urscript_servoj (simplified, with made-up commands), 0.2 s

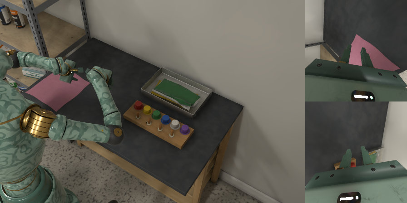R joints 52 46 -35 120 82 -112 -14, 544 -246 152, 57 8 -82, 81 11 57, 30. L joints 83 2 -78 97 89 -134 49, 515 -47 152, 57 6 -82, -82 -10 -57, 30. Torso joints 288. Base. Camera -450 -1019 1413, 59 31 -75, 47 -88 0
right: servoj([0.9103, 0.8070, -0.6147, 2.0986, 1.4278, -1.9570, -0.2448])
right: rq_move(186)
left: servoj([1.4487, 0.0296, -1.3597, 1.6998, 1.5463, -2.3372, 0.8611])
left: rq_move(186)
set_torso([0.288])
set_base([0.000, 0.000, 0.0000])

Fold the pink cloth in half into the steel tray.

right: servoj([0.9065, 0.8091, -0.6102, 2.0935, 1.4267, -1.9488, -0.2549])
left: servoj([1.4487, 0.0230, -1.3600, 1.6891, 1.5440, -2.3355, 0.8563])
set_base([-0.009, 0.009, 0.0096])
